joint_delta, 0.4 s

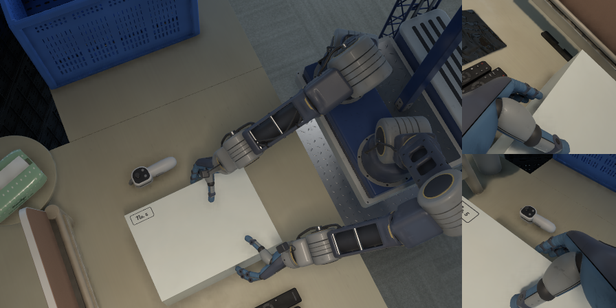R joints -55 31 -42 112 8 22 110, 709 24 167, 43 48 -77, 17 -88 -45, 75, tips 9 -6 103, 16 76 107, 3 87 106, -10 90 102. L joints -110 -36 -129 131 145 17 -87, 680 228 164, 55 -75 -37, -53 -66 54, 76, tips 11 7 104, 16 -75 107, 3 -88 106, -11 -90 102. Torso joints 461. Camera 815 407 1550, -15 -30 -94, -91 41 1

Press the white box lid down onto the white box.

R360390373545413572553506t503496500i501513498m500502500r500500500 L755524756540410381591505t502504500i502487498m500499499r500500500
